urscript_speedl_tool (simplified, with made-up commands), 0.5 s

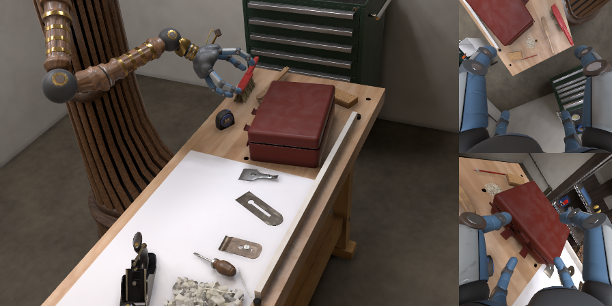R -55 985 1723, 82 57 -10, -13 1 -99, 135, tips 0 -77 178, 77 0 179, 0 77 179, -77 0 179. L 228 677 2006, 0 100 -1, -99 0 16, 195, tips 0 110 179, 110 0 179, 0 -110 179, -110 0 179. Camera 1215, -6 61 79, 100 9 0

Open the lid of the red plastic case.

right: speedl(in_tool([-0.030, -0.007, 0.076, 0.00, 0.06, -0.03]), a=5)
right: rq_move(79)
right: set_thumb([0.000, 0.000, 0.000])
right: set_index([0.000, 0.000, 0.000])
right: set_middle([0.000, 0.000, 0.000])
right: set_ring([0.000, 0.000, 0.000])
left: speedl(in_tool([0.000, 0.001, 0.000, 0.00, 0.00, 0.00]), a=5)
left: rq_move(0)
left: set_thumb([0.000, 0.000, 0.000])
left: set_index([0.000, 0.000, 0.000])
left: set_middle([0.000, 0.000, 0.000])
left: set_ring([0.000, 0.000, 0.000])
